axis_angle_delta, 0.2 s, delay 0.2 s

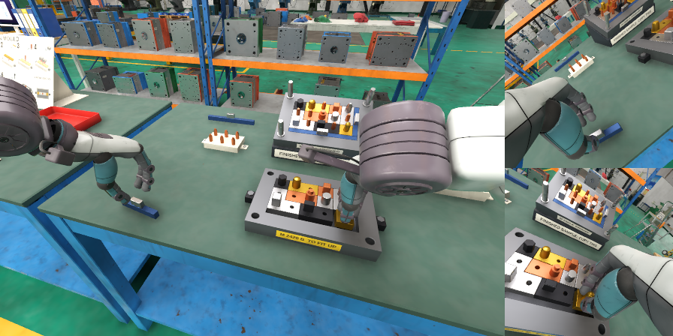R 627 -72 65, 1 1 -100, 98 -22 1, 2, tips 22 44 153, 34 68 154, 9 66 155. L 552 393 67, 0 0 -100, -99 16 0, 27, tips 21 -34 153, 34 -82 155, 9 -82 154. Base. Camera 261 25 424, 76 23 -61, 29 -96 0

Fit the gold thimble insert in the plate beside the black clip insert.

right position: 0.5 0.5 -0.6; gripper: 0.0; thumb: -0.1 1.5 -0.5; index: -0.2 -0.9 -0.4; middle: -0.1 -0.8 -0.4
left position: 0.0 0.0 0.0; gripper: 2.8; thumb: 0.0 0.0 0.0; middle: 0.0 0.0 0.0
base: 0.0 0.0 0.0
